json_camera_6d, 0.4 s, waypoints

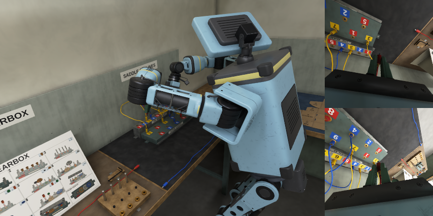R 41 -46 1305, -22 97 9, 31 16 -94, 11. L -88 14 1215, -21 87 45, -49 31 -82, 11. Base. Camera 760, -8 -90 -44
{"right": {"position": [0.041, -0.046, 1.305], "rotation": [0.923, 0.178, 0.340, 0.313, 0.163, -0.936], "gripper": 0.011}, "left": {"position": [-0.088, 0.014, 1.215], "rotation": [0.846, 0.390, -0.363, -0.491, 0.307, -0.815], "gripper": 0.011}, "base": [0.000, 0.000, 0.000]}

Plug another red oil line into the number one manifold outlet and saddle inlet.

{"right": {"position": [-0.016, -0.026, 1.344], "rotation": [0.888, 0.272, 0.371, 0.315, 0.229, -0.921], "gripper": 0.000}, "left": {"position": [-0.132, 0.007, 1.287], "rotation": [0.852, 0.468, -0.233, -0.431, 0.378, -0.819], "gripper": 0.000}, "base": [0.000, 0.000, 0.000]}
